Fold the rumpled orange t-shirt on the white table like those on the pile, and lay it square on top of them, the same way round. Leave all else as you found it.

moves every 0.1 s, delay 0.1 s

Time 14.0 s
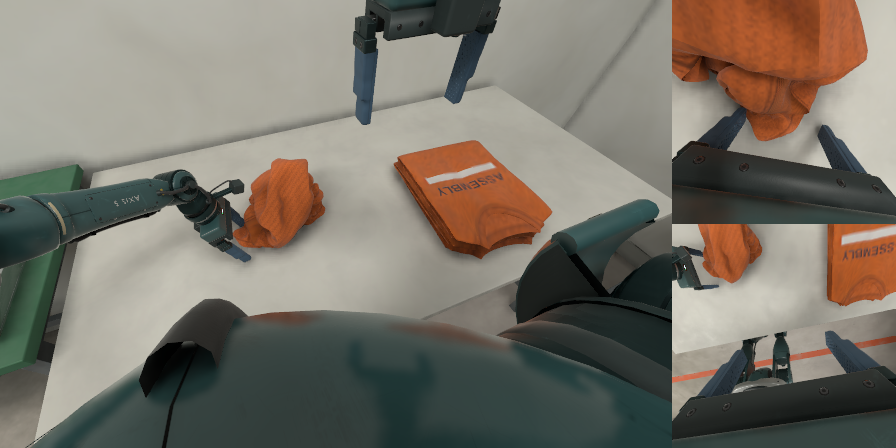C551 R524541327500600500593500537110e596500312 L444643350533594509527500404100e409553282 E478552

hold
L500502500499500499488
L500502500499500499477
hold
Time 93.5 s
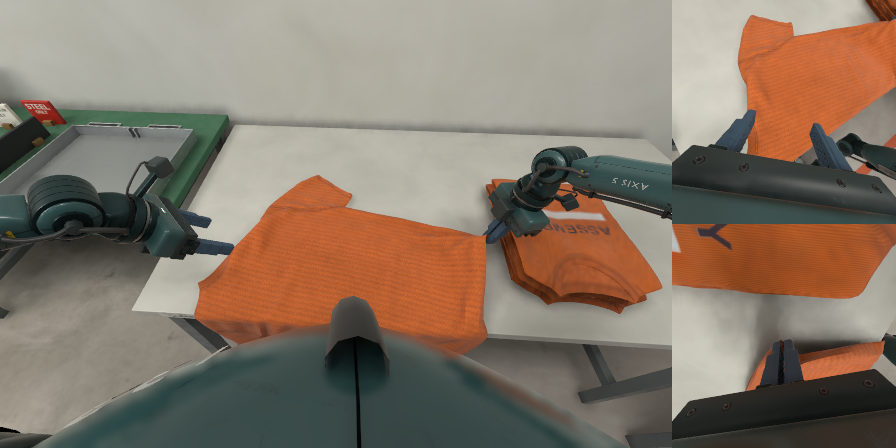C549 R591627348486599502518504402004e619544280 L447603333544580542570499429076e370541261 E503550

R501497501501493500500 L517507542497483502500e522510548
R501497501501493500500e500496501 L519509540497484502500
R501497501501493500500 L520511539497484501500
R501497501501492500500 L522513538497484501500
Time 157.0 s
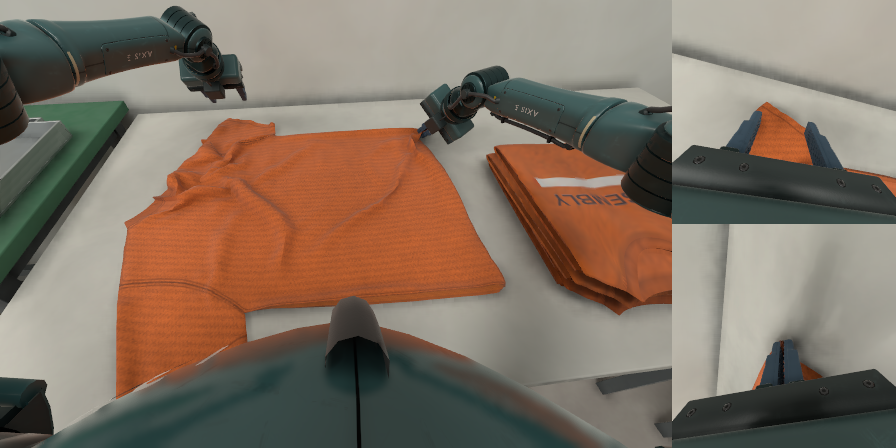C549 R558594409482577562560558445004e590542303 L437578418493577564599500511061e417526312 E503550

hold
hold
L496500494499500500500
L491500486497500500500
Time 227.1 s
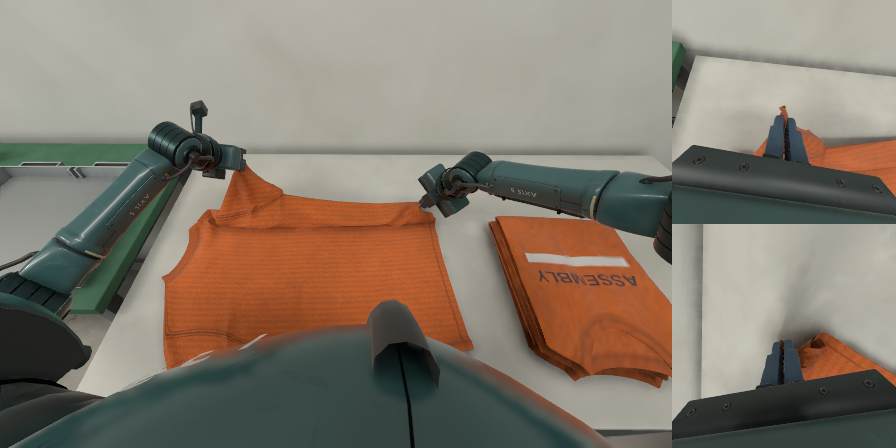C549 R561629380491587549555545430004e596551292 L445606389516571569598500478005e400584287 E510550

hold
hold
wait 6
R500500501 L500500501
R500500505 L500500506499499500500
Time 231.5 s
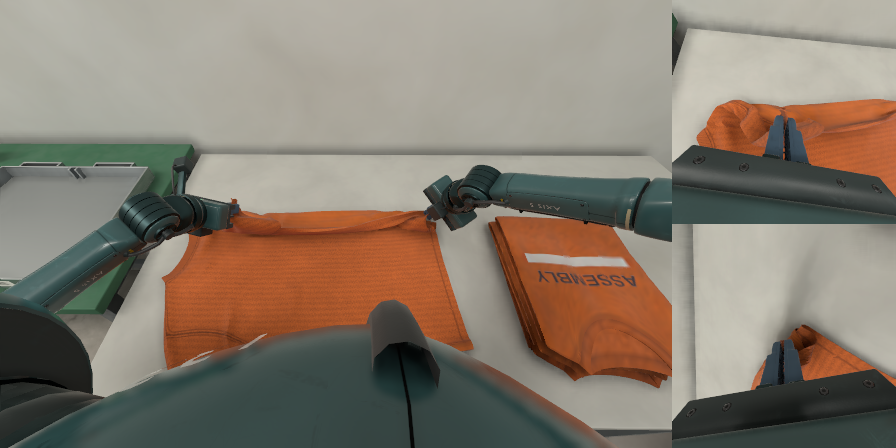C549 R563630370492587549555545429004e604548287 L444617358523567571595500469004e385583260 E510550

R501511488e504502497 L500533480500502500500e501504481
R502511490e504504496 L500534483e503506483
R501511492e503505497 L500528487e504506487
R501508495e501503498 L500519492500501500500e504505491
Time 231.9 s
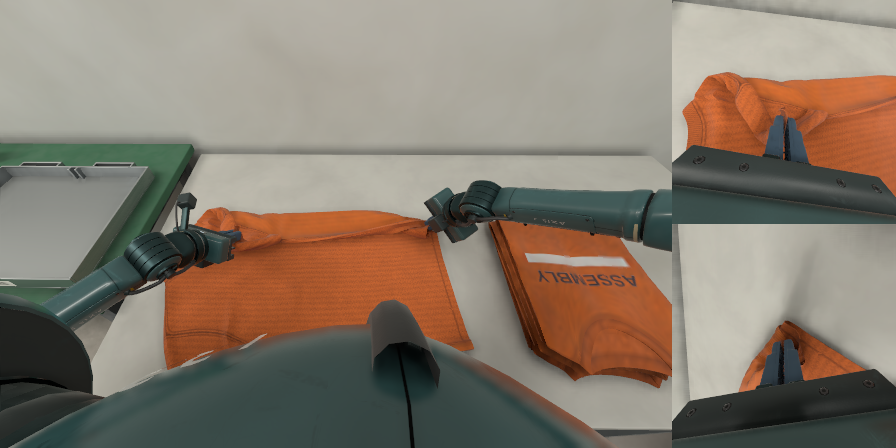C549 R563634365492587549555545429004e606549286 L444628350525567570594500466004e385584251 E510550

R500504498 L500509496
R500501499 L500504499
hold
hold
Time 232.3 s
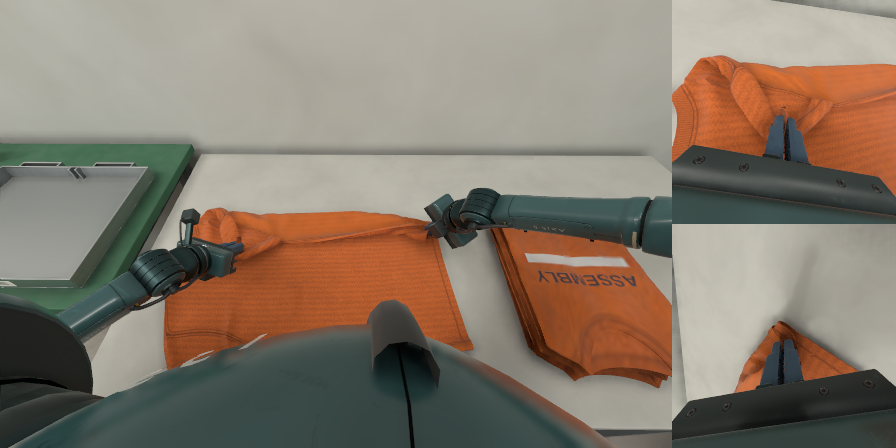C549 R564637363492587549555545429004e606550285 L444635347526566570594500465004e386586249 E510550

R500502501 L499503499498500501500
R501504502 L498507497
R500506502 L498509497497500501500
R500505501501500500527 L499509497497500501531
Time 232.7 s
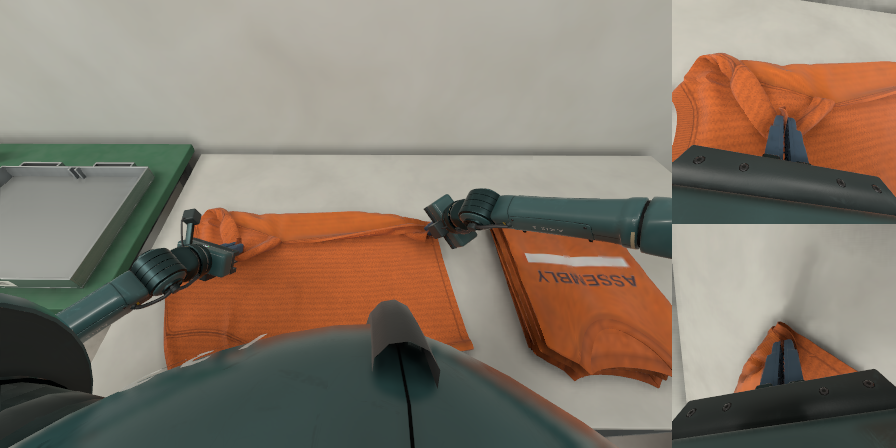C549 R564637364492587549555545429004e606550285 L444637347525568569594500465004e386586249 E510550

R500504501 L499505499
hold
hold
hold
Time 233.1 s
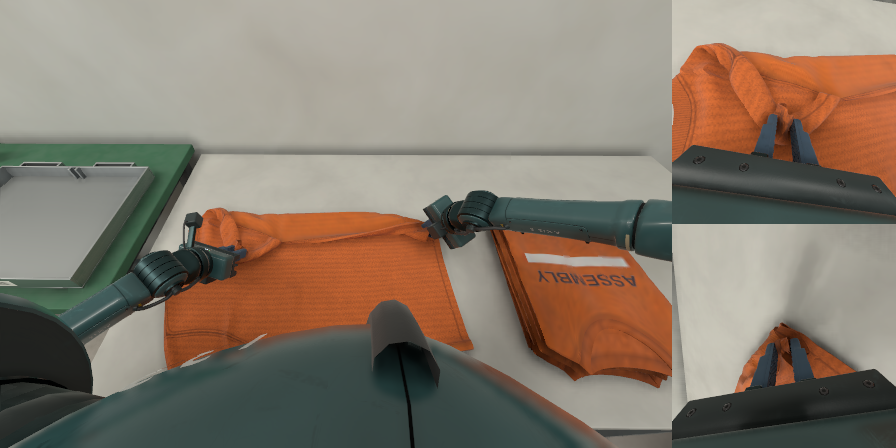C549 R563638365491586550555546430024e605551286 L444639346525570567594500465025e387586250 E510550

R502505498
R502503498 L500499499
R502495496 L498490496
R503483493499501500504 L496480492499500500503
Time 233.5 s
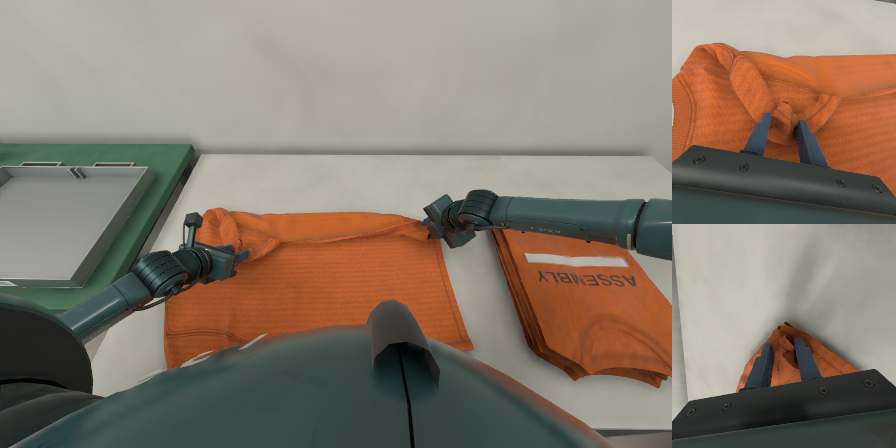C549 R563638365491586550555546430030e606551285 L444639346525570567594500465035e387586249 E510550

R503469488496502500500 L494469487497500501500
R504460483493503500500 L491463482493500503500e475463506
R505459478489503500500 L491460480489501504500
R506462475487504500503 L492461479486501505500
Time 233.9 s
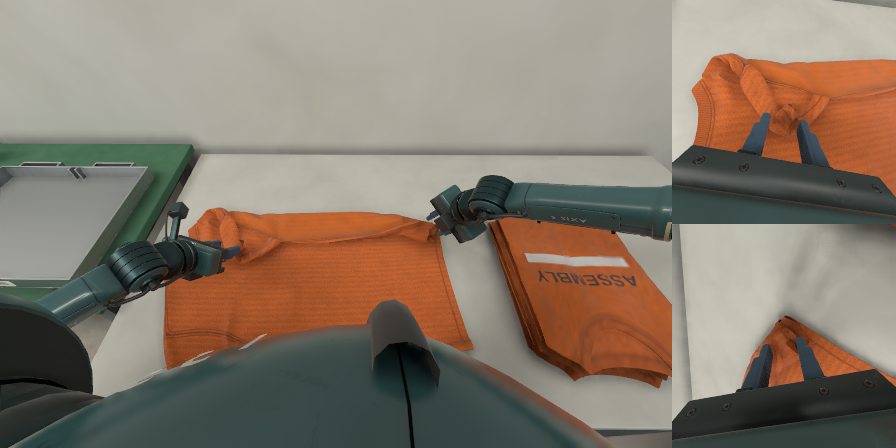C549 R565627359493589545553542426034e610543283 L440627341523573564594500465038e379576249 E510550

R505470477489504500500 L493469483487500504500
R504480482492503500500 L495479487491500503500
R502490490e502491498 L497489493495500502500
L499496498
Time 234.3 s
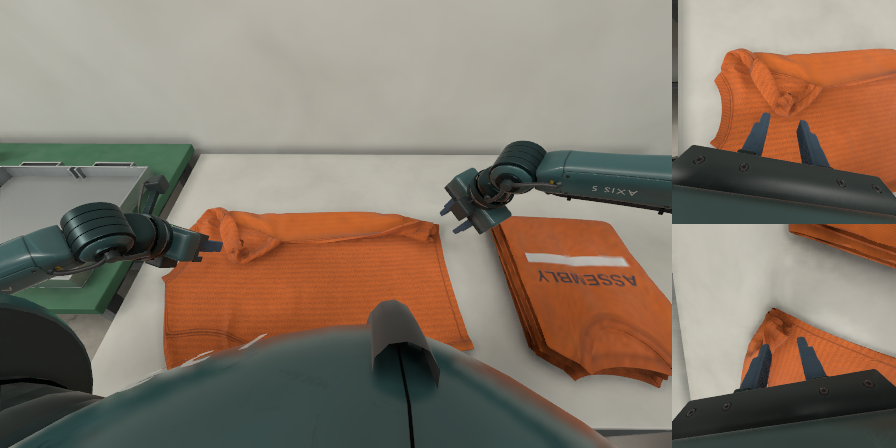C549 R566615351494594533549532419037e615535279 L437614334519583552594500465038e372559255 E510550

hold
hold
R499502504499502500500 L503502503497499500500
R498505508498505500500 L503505507493497502500e503504522
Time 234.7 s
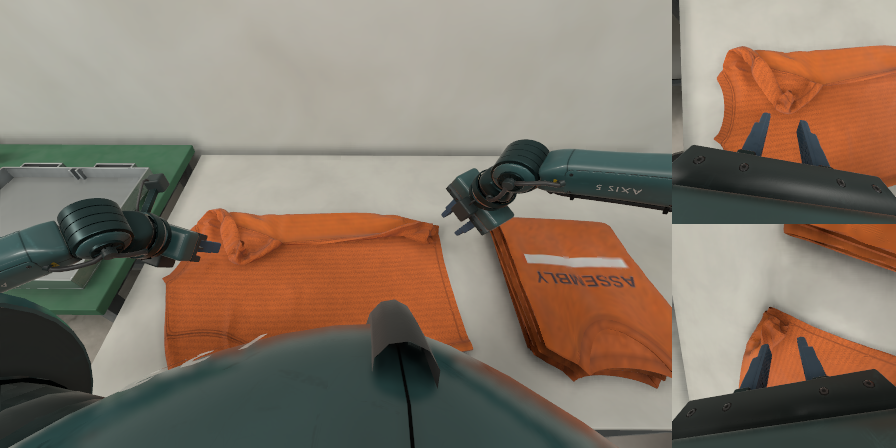C549 R567614349494595531548530418037e615534279 L437614333518585549594500465038e372559256 E510550

R497509512497509501500 L502507511489496503500e512523526
R496510514497511502500 L504509513486495503500e521538528
R496510515497511501500 L507509513484495503500
R496512516497511501500 L508508514484495504500
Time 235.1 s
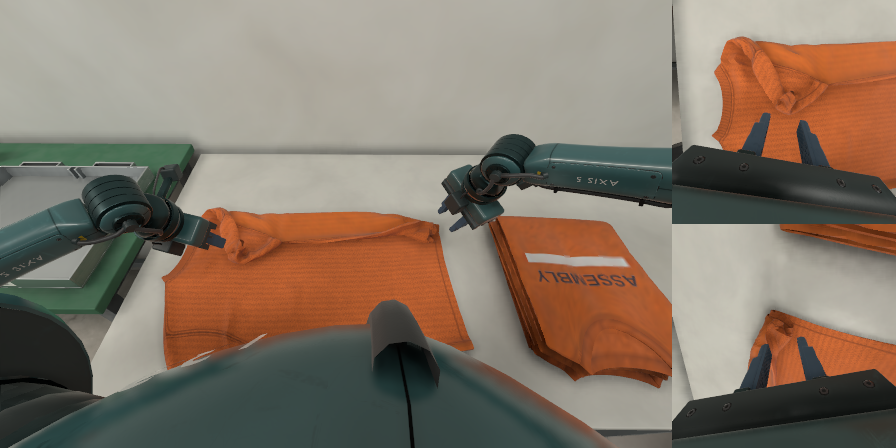C549 R566616354496596528538527412037e611536283 L438616337512592537596499471038e377566265 E510550

R496512516497512501500 L507508514485495504500
R496511515497512502500 L507508513485495504497
R496510515497511502500 L507508513485494504500
R496511515497511501500 L507508513485494503500
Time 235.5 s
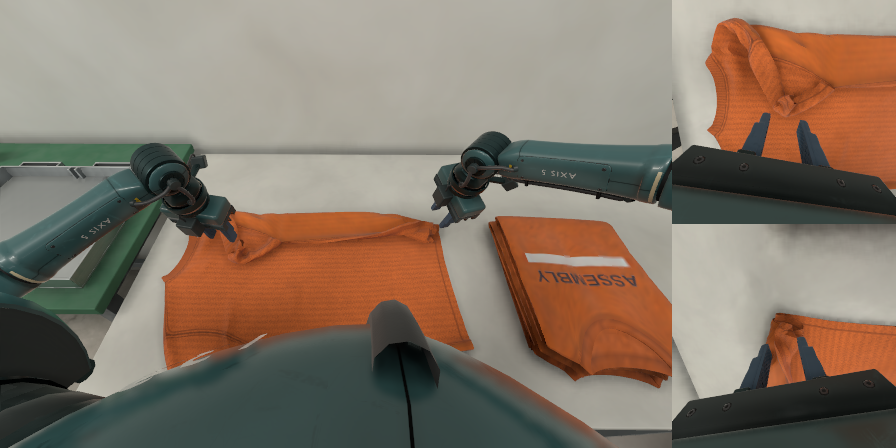C549 R564620359499597524524524406037e603540289 L441619342506598518597499477038e389577280 E510550

R497509513498509500500 L506506510488496502500
R498506508498506501500 L504504507492498502500
R499502504 L502501503496499502500e506497509
R500501501500501500500 L500500501
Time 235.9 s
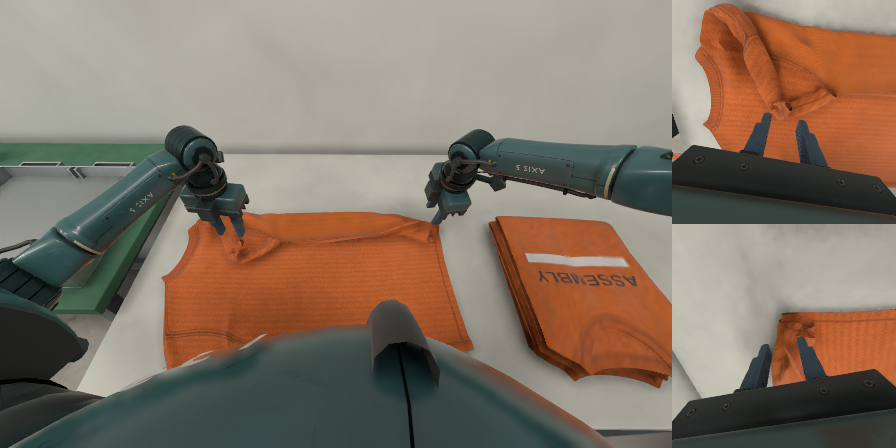C549 R563624365500598521510521403037e596544293 L444622347501600499599499484035e399580290 E510550

hold
hold
R502504501497501500497 L499506501499498500505
R504509501493502500494 L499512502497496500513
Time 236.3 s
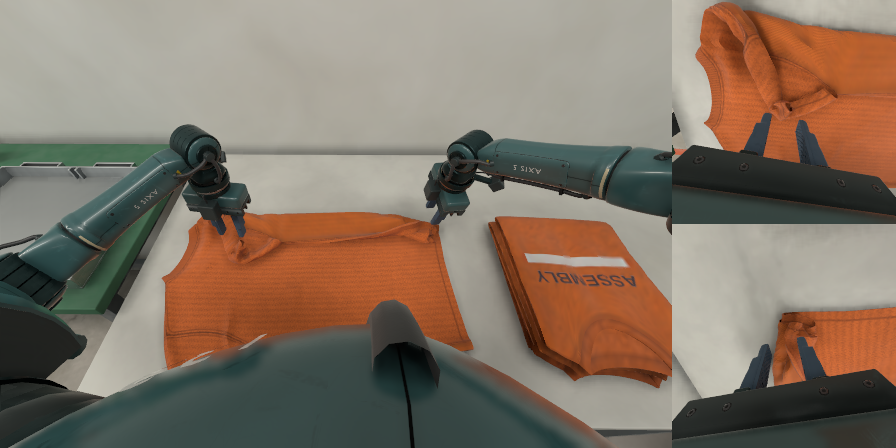C549 R563625366500598520508520402037e596544293 L444622347499600497599500485035e399580291 E510550

R504515501489502500500 L498518502495494500500
R504519500487503500500 L498522502494494500503
R502522498489503500500 L499525501496496500500
R501523497493502500500 L500524500498498500500
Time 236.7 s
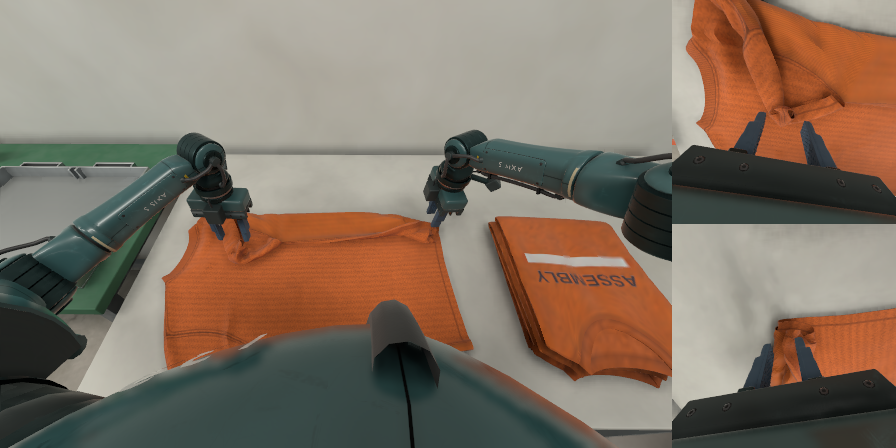C549 R564630366500600506504506400031e587550296 L443629348499600490600500492050e402582292 E510550

R500519498 L501519499
R500513500 L500513498
R500506501 L500507499
hold
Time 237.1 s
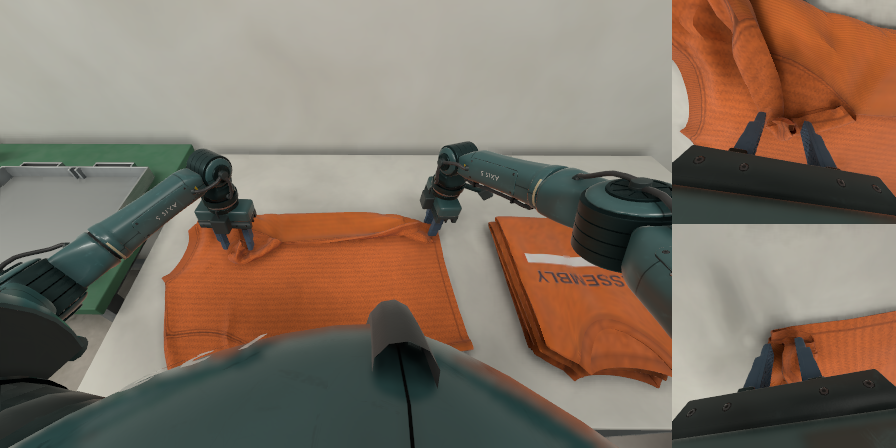C549 R564638366500600500503500400031e580556297 L443637348500599488600500494050e403584291 E510550

hold
hold
R501500500500500500490 L500500500500499500475
R500500500500500500490
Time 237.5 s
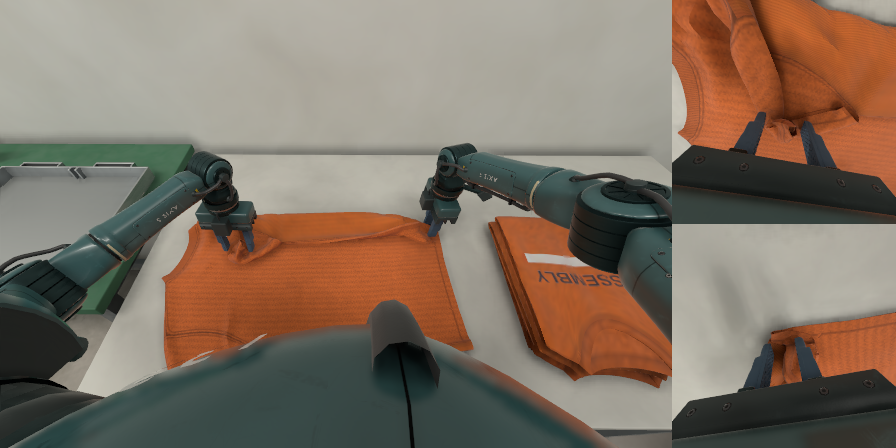C549 R564638366500600500503500400031e580557297 L443638348500599488600500494050e403584291 E510550

R500500500500500500490
R500500500500500500493
hold
hold
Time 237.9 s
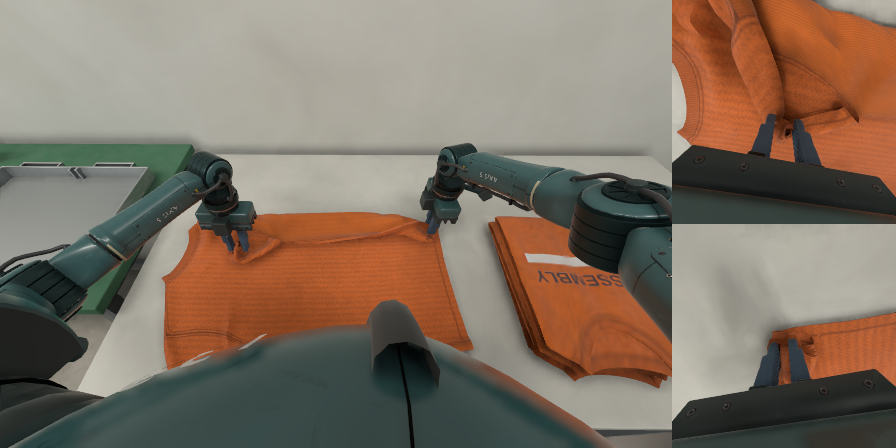C549 R564638366500600500503500400014e580557297 L443638348500599488600500495025e403584291 E510550

R500501500500500500493 L500500500500500500490
R500501500500500500493 L500500500500500500490
L500500500500500500490
R500500500500500500495 L500500500500500500492
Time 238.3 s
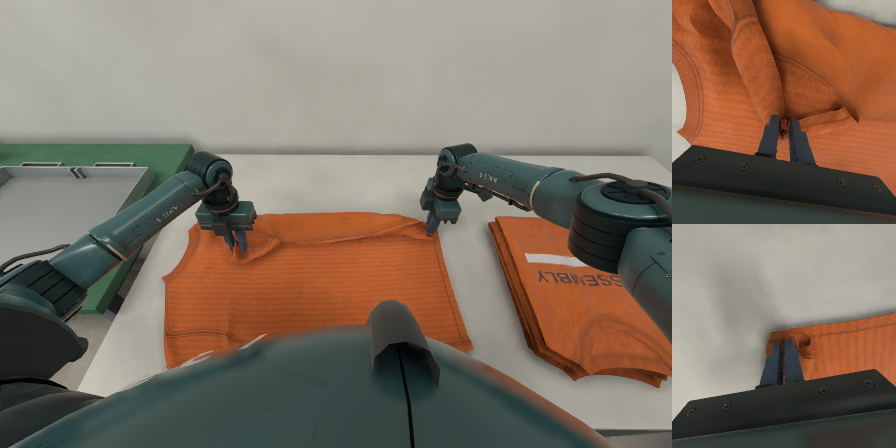C549 R564639366500600500503500400005e580557297 L443638348500599488600500495014e403584291 E510550

L500500500500500500493
hold
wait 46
R500493501501500500500 L499494501503501500500
R500484502502500500500 L499487501506502500500
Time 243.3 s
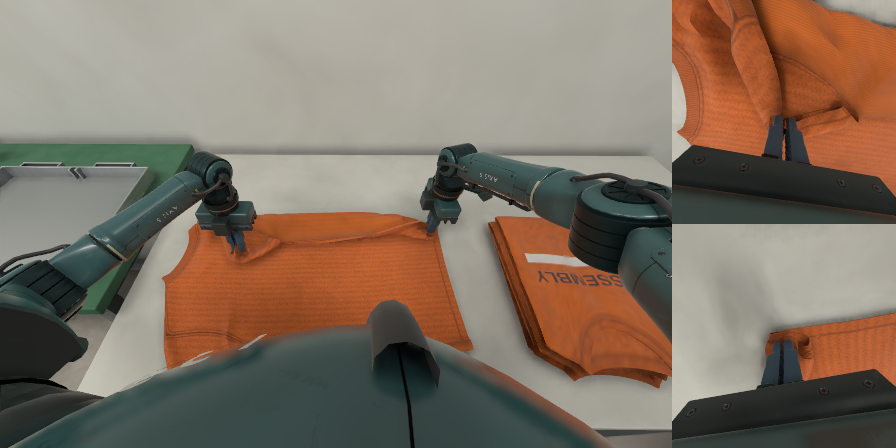C549 R564638366500600500503500400003e580557297 L443638348500599488600500495006e403584291 E510550

R500476504504500500500 L498479501509502499500
R500471506506500500500 L498475501511502499500
R500470511507500500500 L498474501513502499500
R500473516509499500500 L498476501514502499500
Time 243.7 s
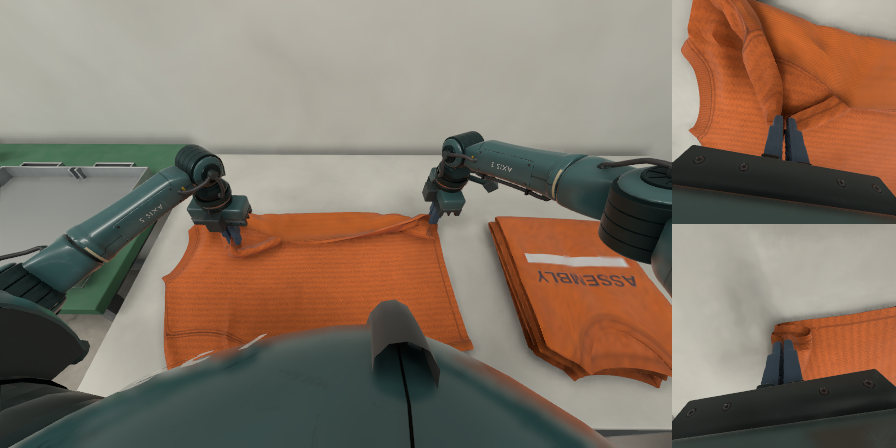C549 R564631367500600505503505400003e586550297 L443632348500600498600499492006e398581288 E510550

R499484522512498500500 L498478501514503499500
R500494528515498500500 L499479502514503499500
R500502532515497500500 L499481502514502498500
R500503532513497500500 L499483501513502498500e487494485
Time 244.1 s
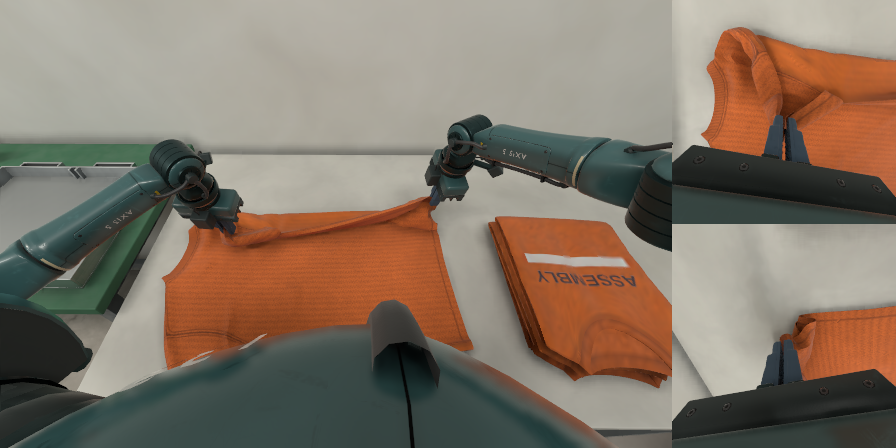C549 R564622376500597522505522403003e588546296 L442620349503598521599500488006e390577282 E510550

R500504527510498499500 L499487500510502499500
R500503519507499499500 L500492500507502499500
R500502509 L500496501504501500500
hold
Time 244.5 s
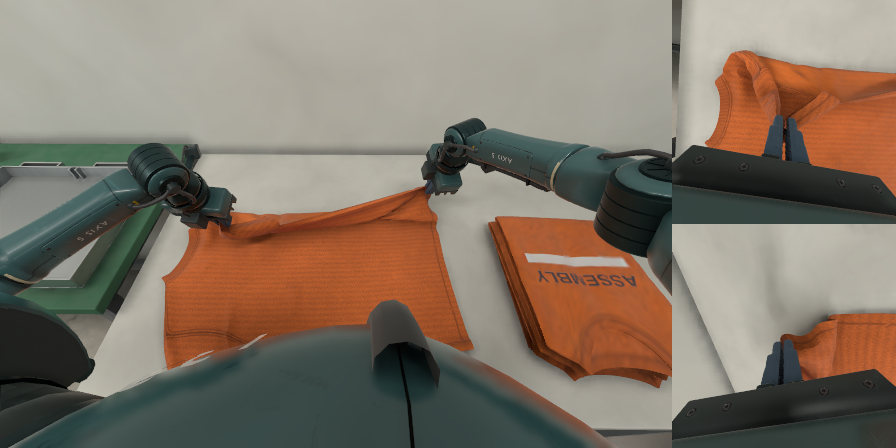C549 R564623387500593536508536407003e583550298 L442615349506593536599500485006e386575277 E510550

R500500501
hold
R500500500
hold
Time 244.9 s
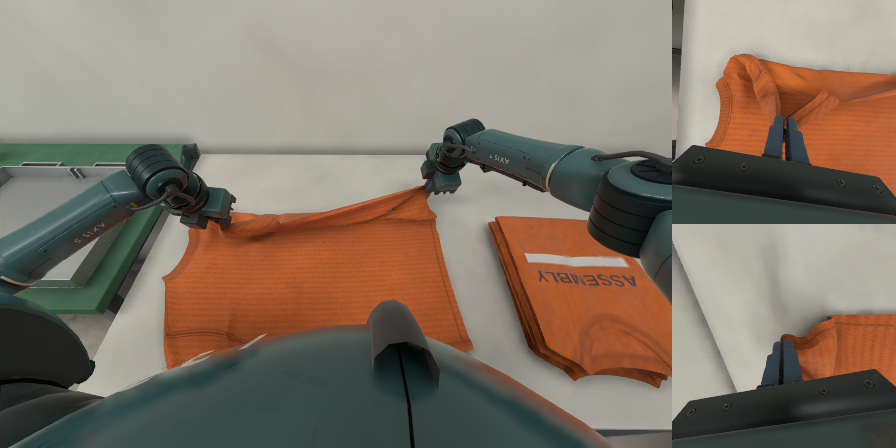C549 R564623388501593537508537407003e582550298 L442614349505593537599500485006e385575277 E510550

hold
hold
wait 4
R500501505503500500500 L500500501
R499502512506500500500 L500500502501500499500
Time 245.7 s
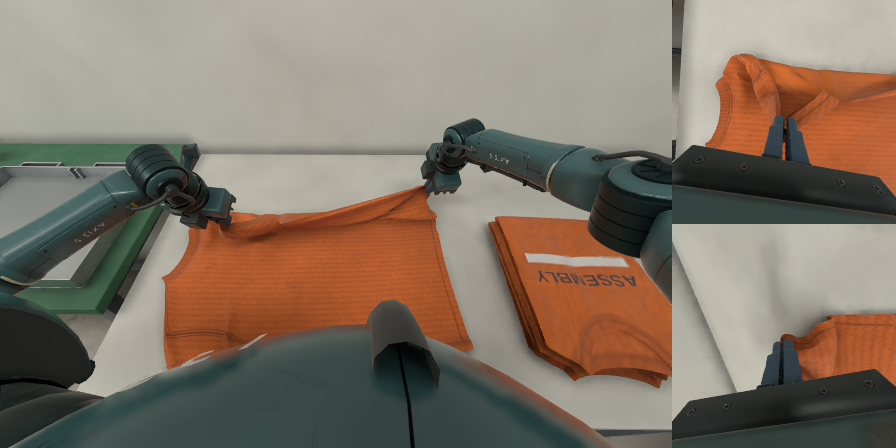C549 R564623388501593537508537407003e582550298 L442614349505593537599500485006e386575277 E510550

R497505519509500500500 L501500504502499499500
R496506522511500501500 L500500505502499499500
R497505520510500501500 L501500505502500500500
R499502514507500500500 L500500502502500500500
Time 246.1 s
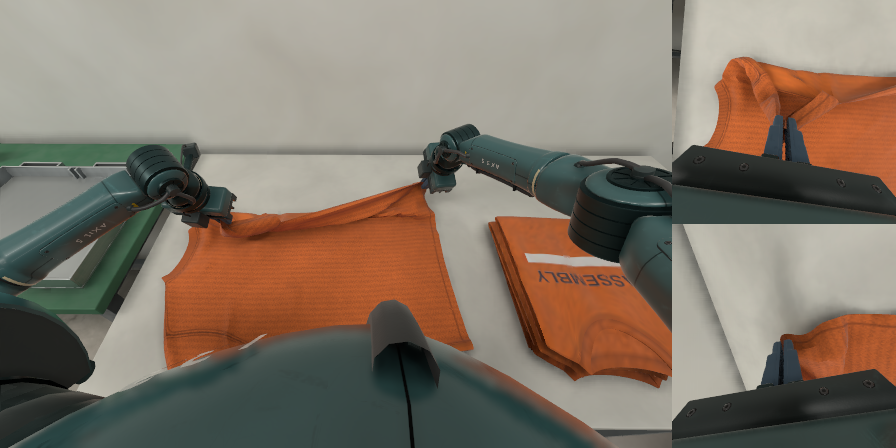C549 R563625395500588548508547412003e578554299 L442614351506592539599499486006e386575277 E510550

R499496502504500499500 L500500496502501500500
R501491490502499499500 L498500491503501500500
R503487479e539474494 L497500484504502499500
R504486471500498499500 L497500480505503499500
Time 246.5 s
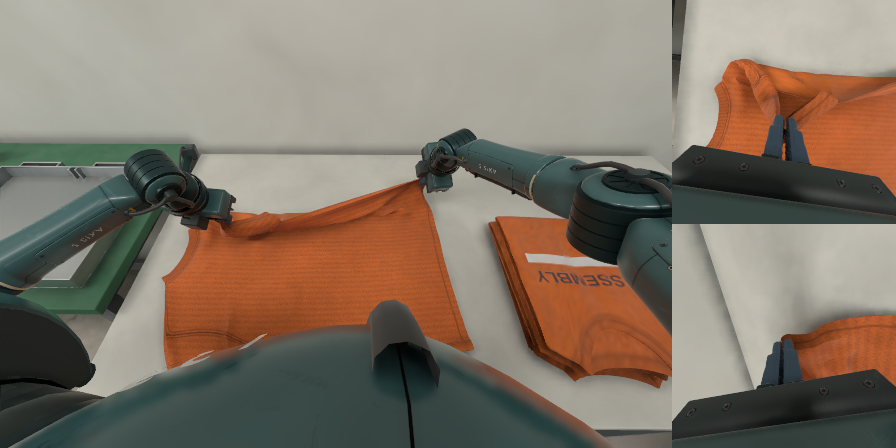C549 R563624397501585553509553416003e580553298 L442614350507591541599500485006e384574275 E510550

R503488467500497499500 L497502478505503499500
R502493466499497499500 L498504479505503499500
R502499466499497499500 L498508480504504499500
R502503466499497498500 L498511481504504500500
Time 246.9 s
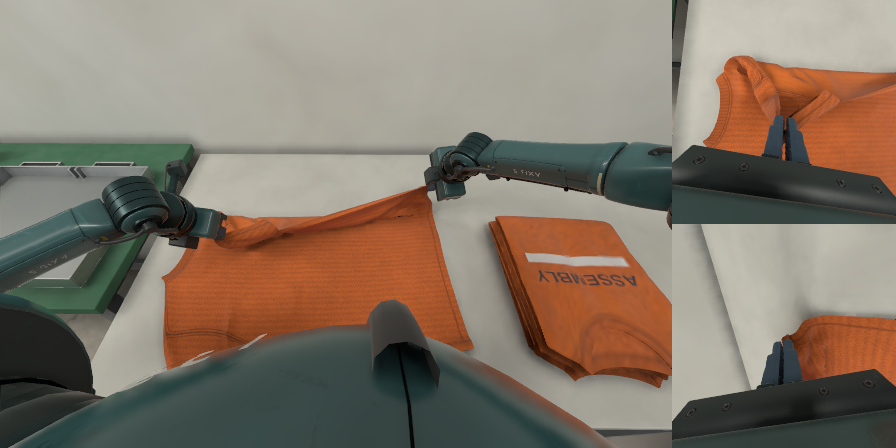C549 R565619384500584554513553416003e596542293 L441615341510587548598499480006e377566267 E510550

R501508467500496498500 L498513482503504500500
R501511468500496498500 L498514483503505499500
R501515470500497498500 L498515484502505499500
R501517472500497498500 L499516484502505499500
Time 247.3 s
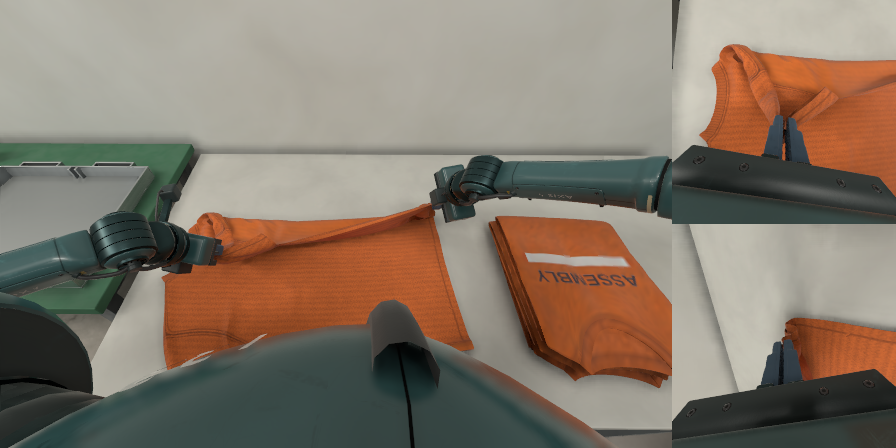C549 R565622369500584554519553417003e605539288 L440620333514584552597500474006e373558261 E510550

R501522474500497498500 L499517485502505499500e497488496
R501524477500497498500 L499517487502504500500e498493497
R500522483 L499515491502503500500e499498497
R500515490500498499500 L499511494501502500500e500502496
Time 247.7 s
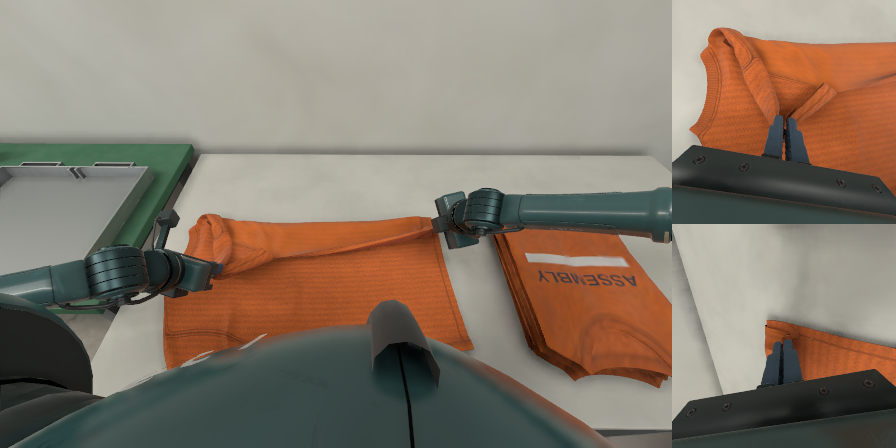C549 R566631358500584554524552418003e609544284 L439627327519583553594500467006e371553259 E510550

R500508496 L499506497
hold
hold
hold
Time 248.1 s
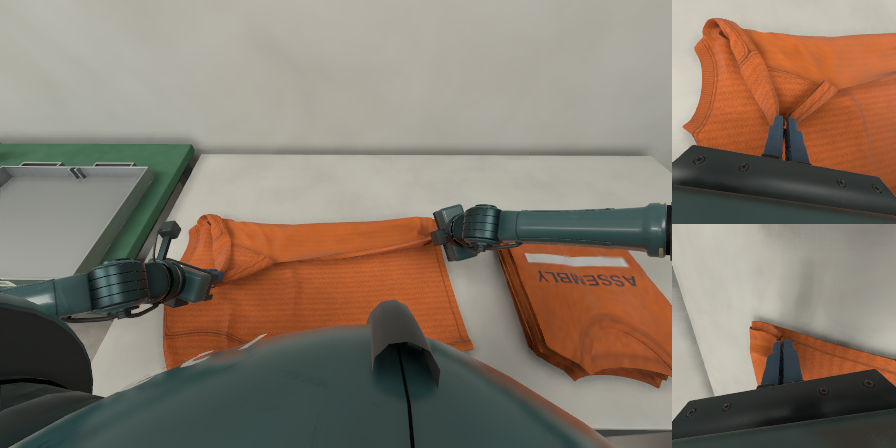C549 R566636356500584554525552418003e609546283 L439630325520582554594500466006e371554258 E510550

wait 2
R500498501 L502492506501500499500
R499496503500501500500 L503483513501499499500
R498493505499501501500 L505475521501497500500
R498492507499501501500 L506470526502496500500
